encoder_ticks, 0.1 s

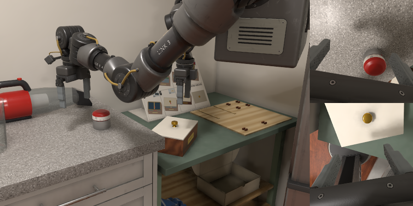R joints 87 24 -117 131 -70 -20 10, 345 -185 989, -1 0 -100, 8 -100 0, 80. L joints 42 -12 -10 70 -5 -113 20, 626 97 1019, 0 0 -100, 0 -100 0, 110. Torso joints 905. Base. Camera -72 866 1339, 43 -84 -31, -89 -46 1
3035,2320,715,3543,1254,1816,2161,80,2525,1915,1937,2840,1988,764,2275,110,905,0,0,2048

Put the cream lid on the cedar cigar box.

done
